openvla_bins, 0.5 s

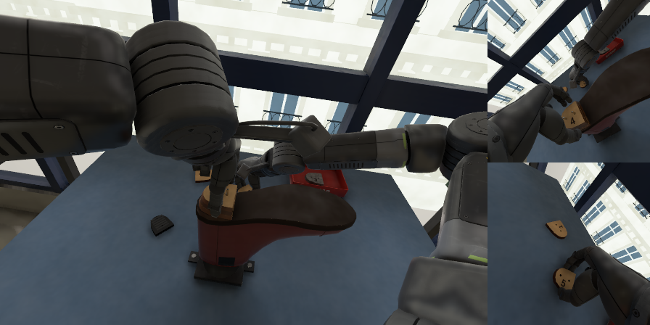R 8 80 661, -11 78 62, -53 -57 63, 39, tips 15 18 124, 24 71 125, 6 74 125, -9 40 62, -21 39 56. L -36 46 362, -11 79 61, -14 60 -79, 58, tips 15 -10 125, 24 -83 125, 6 -83 126, -10 -40 66, -21 -39 59. Base. Camera 483, 11 -78 -62

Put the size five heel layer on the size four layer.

128 128 128 128 128 128 64 128 128 128 128 127 128 128 128 128 128 128 126 128 128 126 129 120 121 128 128 128 139 128 124 128 128 131 128 128 131 128 128 128 128 128 128 127 128 128 128
